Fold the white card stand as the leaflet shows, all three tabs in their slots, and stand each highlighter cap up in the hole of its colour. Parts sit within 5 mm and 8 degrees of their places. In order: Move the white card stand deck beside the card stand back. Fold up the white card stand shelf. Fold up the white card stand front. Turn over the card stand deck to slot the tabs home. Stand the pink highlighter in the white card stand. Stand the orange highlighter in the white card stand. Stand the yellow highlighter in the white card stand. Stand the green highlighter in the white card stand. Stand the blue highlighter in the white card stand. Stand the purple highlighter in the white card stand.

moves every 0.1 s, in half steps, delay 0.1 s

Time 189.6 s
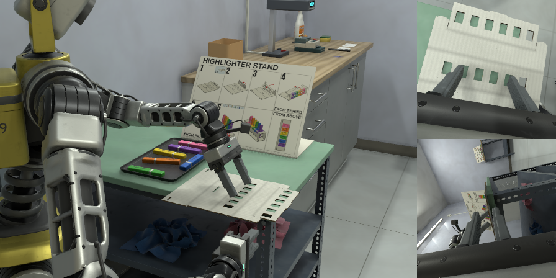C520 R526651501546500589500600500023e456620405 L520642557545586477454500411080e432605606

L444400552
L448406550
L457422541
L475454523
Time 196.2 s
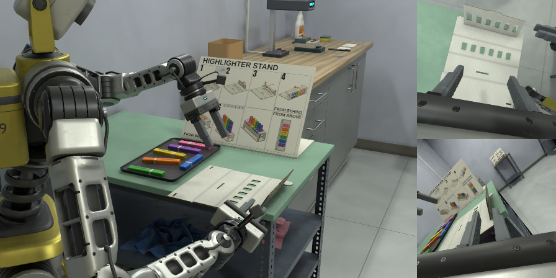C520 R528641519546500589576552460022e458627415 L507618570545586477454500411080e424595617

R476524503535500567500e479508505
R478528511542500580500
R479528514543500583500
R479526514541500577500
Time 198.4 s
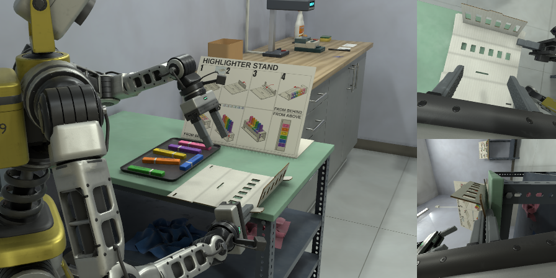C520 R526647534546499589533593484002e460633428 L507618570545587477454500411080e424595617

R488492505454502418500
R486494506454502418500
R485496508456500419500
R482500509456500419500
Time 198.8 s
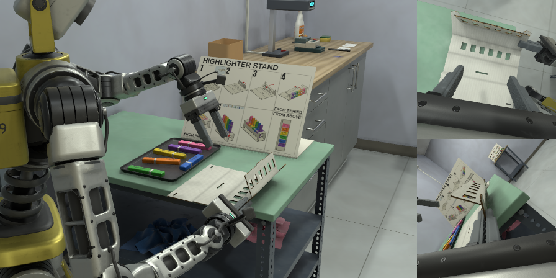C520 R523644535546499589581542458002e456634429 L507618570545587477454500411080e424595617

R482502509456500419500
R482506509456500419500
R485508508457502422500e469510518
R487510507462502433500e468510519
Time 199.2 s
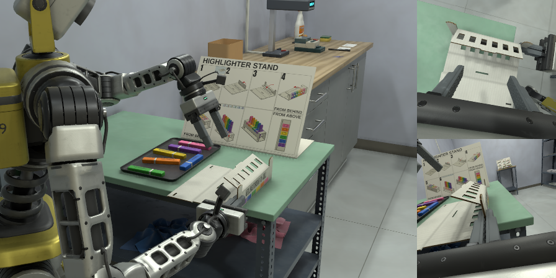C520 R519644537546499589586476455002e451636431 L507618570545587477454500411080e424595617

R491508504473500452500e477506515
R498504499494500490500e497500501
R507502495514500530500
R513500491530500560500
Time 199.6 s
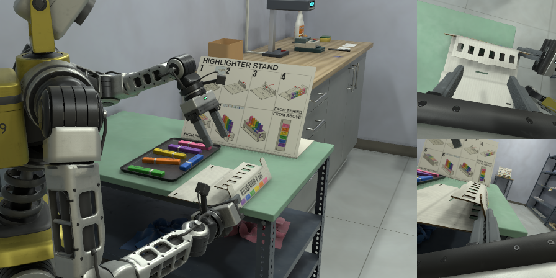C520 R519644538546500589583466456002e450636432 L507618570545586477454500411080e424595617

R516500490538500575500
R516502490540500579500
R516504490540500576500
R513506491533500566500
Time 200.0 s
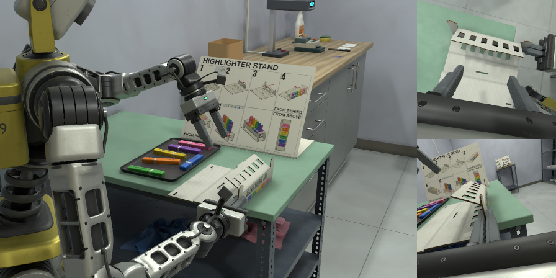C520 R522644535546500589585530456002e455634429 L507618570545587477454500411080e424595617

R510506494526500551520
R506504496513500527500
R503500499504500509500
R500498500
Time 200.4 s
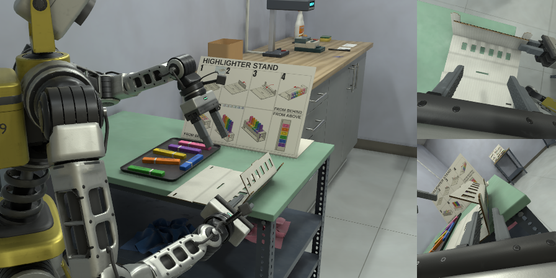C520 R524645535547500589574555461022e457633428 L507618570545587477454500411080e424595617

R497498496
R491500482
R483500467
R477500457
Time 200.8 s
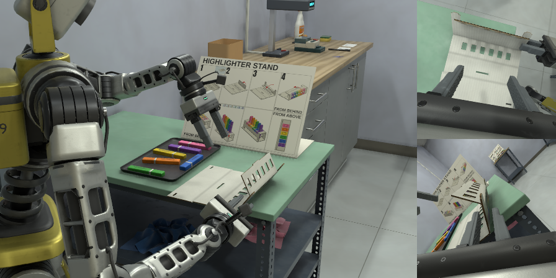C520 R523645532547500588574555461022e455633424 L507618570545587477454500411080e424595617

R475500456502500501500
R476504472512500520500
R476510490523500543500
R476514503532500561500
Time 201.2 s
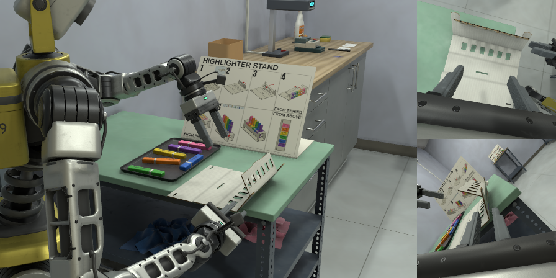C520 R517645524547500589567565465022e449631419 L507618570545587477454500411080e424595617

R477516511536500570500
R477516515540500572500
R477516515537500568500
R485512517528500555500
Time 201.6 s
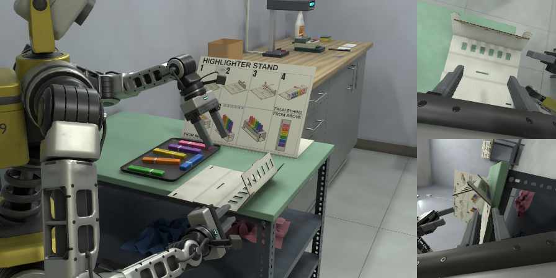C520 R511649527547500588518598491022e447632421 L507618570545587477454500411080e424595617

R494508520519500537500
R507504526511500519500
R515500532
R518498536
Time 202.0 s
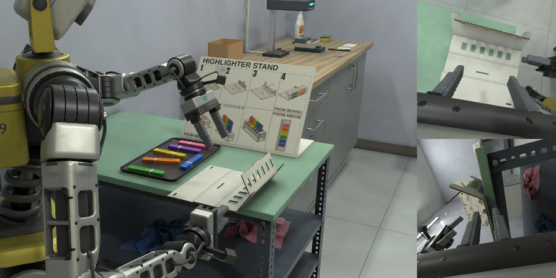C520 R512650532547500588500600500022e449634425 L507618570545587477454500411080e424595617

R518500534
R515500528
R509500518500498500478
R504500509
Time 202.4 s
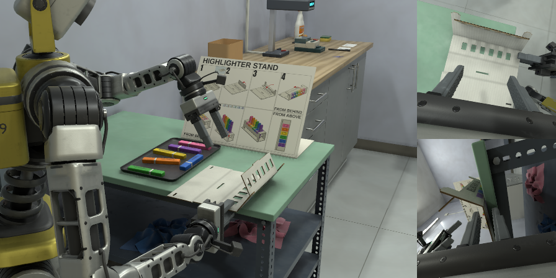C520 R515650539547500588500600500020e453635430 L507618570545587477454500411080e424595617

R501500503500500500500
R500500500
hold
hold
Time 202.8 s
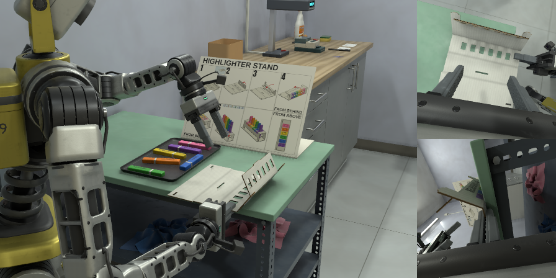C520 R515650539546500589500600500002e453635430 L507618570545587477454500411080e424595617

hold
R498496499490500484500
R497490501482500466500
R496486503473500448500
R494484504466500435500
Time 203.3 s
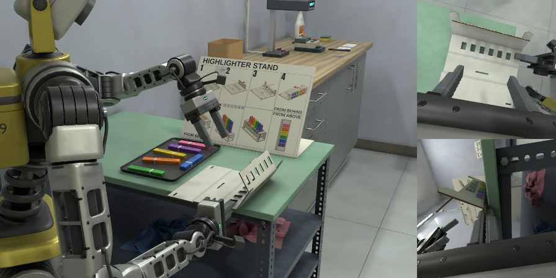C520 R515648539546500589517598491002e452635430 L507618570545587477454500411080e424595617

R491482504462500429500
R489484508460502428500
R492488521459502427500
R495490531459500425500
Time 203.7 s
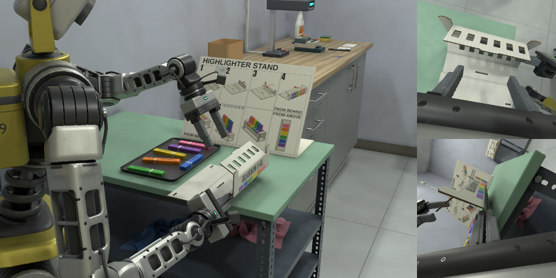C520 R513644541547500589562572468002e451636432 L507618570545587477454500411080e424595617

R499494538461500426500
R498496539461502431500 L500504504
R496500534467502441500 L495518527499500497500
R498502526475502456500 L489534548497500496500
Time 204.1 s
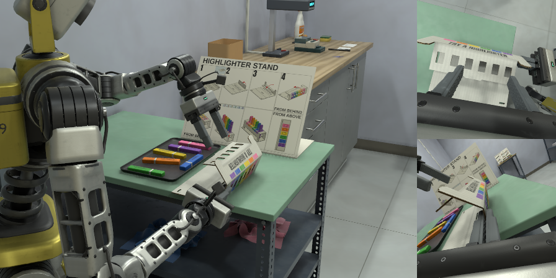C520 R512641550546500589587516454002e453637438 L506620572545586477454500411080e421595618

R499504515486500475500 L485542560496500494500
R500504504494500490500 L487540556496502494500
L493526535
hold
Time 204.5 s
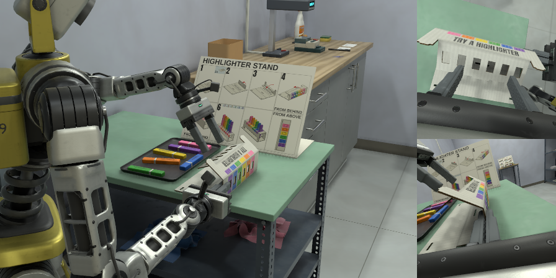C520 R512641552546500589589504454002e454637439 L503627583548584474453500412080e411596620

hold
hold
L507508495
L513518491500498500500
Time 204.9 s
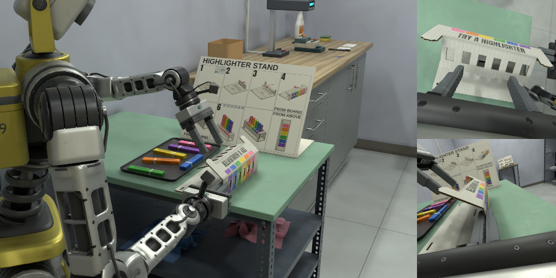C520 R512641551546500589589504454002e453637439 L504627583548584475453500412080e411597620

L513524491
L513526493
L509536496
L507546495
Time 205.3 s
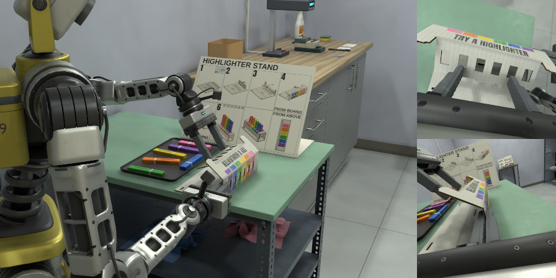C520 R512641551546500589588504454002e453637439 L507633581548584475454500411080e413599618

L510548494
L515544492
L515534492
L515522492
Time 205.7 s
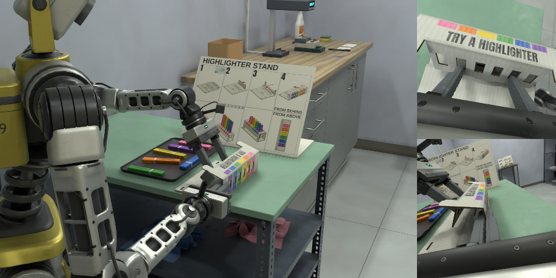C520 R512641551547500589588503454002e454637439 L509643580548584475454500411080e415603616

L513514493
L512508495
L509504496
L508502497
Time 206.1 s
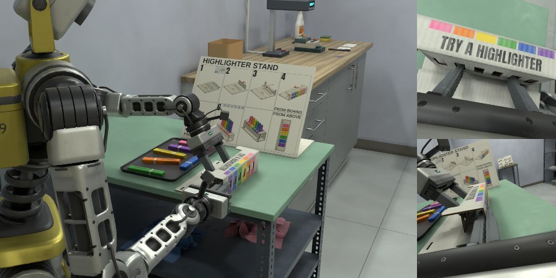C520 R512641551547500588588503453002e454637439 L512645578548584475454500411080e417604614

L506502496
L505502498
L505502498
L505502498
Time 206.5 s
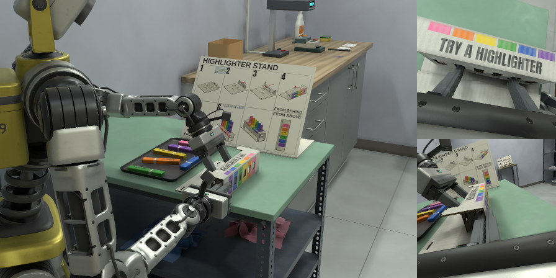C520 R512641551547500588588503453002e453637439 L512645578548584475453500411080e418605614

L505502498
L505502498
L505502498
L505502498
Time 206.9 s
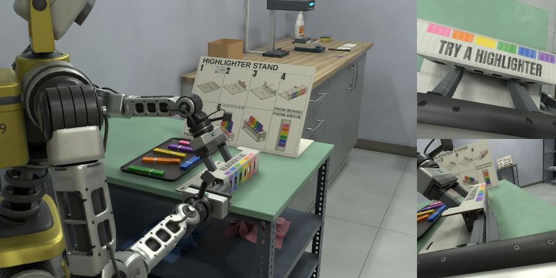C520 R512641551547500588588503453002e453637439 L513645578548584475454500411080e419605613

L505502498
L505502498
L504506497
L500508500
